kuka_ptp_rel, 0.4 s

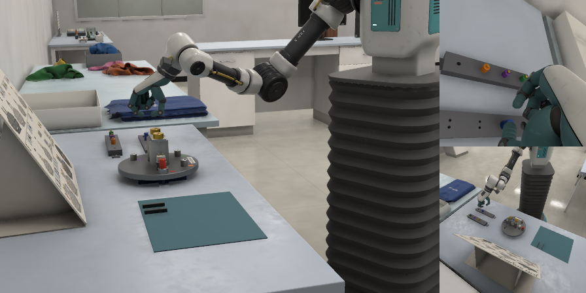R joints 24 30 90 -2 -90 49, 505 -498 84, -2 -3 -100, 56 -83 1, 10, tips 18 29 107, 17 65 108, 7 44 74, -10 40 66, -22 39 59. Torso joints 327. Base. Camera 1465 806 407, -67 -70 -25, -72 69 -2

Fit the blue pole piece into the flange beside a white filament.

PTP_REL {A1 -4.41, A2 2.87, A3 -2.77, A4 2.83, A5 5.35, A6 5.61}
GRIP(9.8)
